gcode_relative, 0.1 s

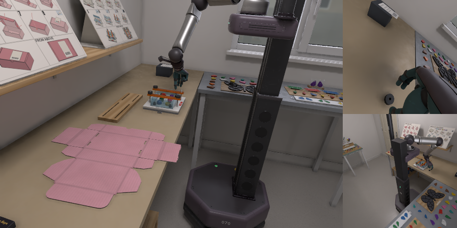R 400 -131 837, 0 0 -100, -20 -98 0, 47, tips 15 15 124, 24 78 125, 6 78 126, -10 41 66, -21 39 59. Base. Camera 188 1274 1294, 15 -90 -42, -98 -20 7

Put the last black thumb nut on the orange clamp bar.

G91 G1 X0.0 Y0.0 Z0.0 A0.0 B0.0 C0.0 S47.3
